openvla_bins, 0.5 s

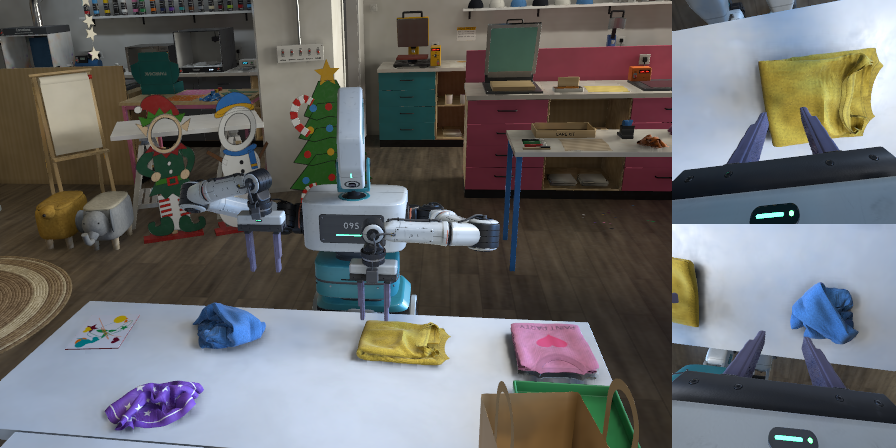R -203 124 1802, 5 93 35, -98 -2 17, 64. L 110 259 1771, 4 94 35, 99 2 -17, 56. Base. Camera 1725, -4 -93 -35

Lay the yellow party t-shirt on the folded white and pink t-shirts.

128 128 128 128 128 128 127 129 166 143 128 128 128 111 128 128 128
